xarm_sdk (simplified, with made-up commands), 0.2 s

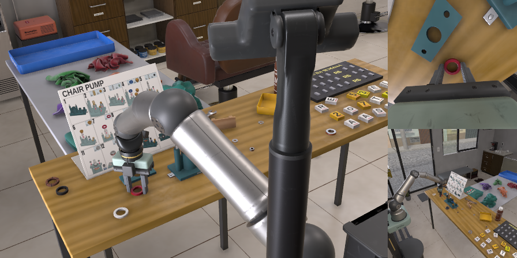R 641 106 12, 0 0 -100, -72 -70 0, 41. Base. Camera -423 479 861, 76 -41 -51, -51 -86 -6
arm.set_servo_cartesian([640.7, 106.5, 11.8, 179.8, 0.1, -45.8])
arm.set_gripper_position(314)
base.move(0.0, 0.0, 0.0)

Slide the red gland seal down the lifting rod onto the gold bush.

arm.set_servo_cartesian([640.8, 106.4, 11.8, 179.8, 0.1, -45.8])
arm.set_gripper_position(312)
